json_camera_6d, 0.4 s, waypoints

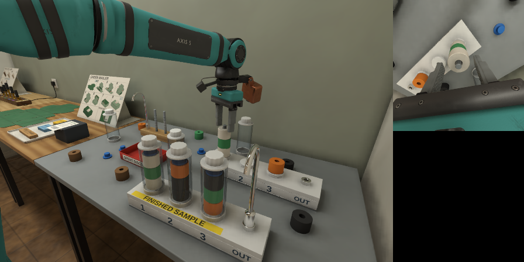R 96 -20 656, 1 93 37, -46 -33 82, 58. Camera 396, -1 -93 -37
{"arm": {"position": [0.096, -0.020, 0.656], "rotation": [-0.887, 0.178, -0.425, -0.461, -0.328, 0.824], "gripper": 0.058}}

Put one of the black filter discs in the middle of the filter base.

{"arm": {"position": [0.048, -0.056, 0.676], "rotation": [-0.944, 0.128, -0.303, -0.329, -0.351, 0.877], "gripper": 0.058}}
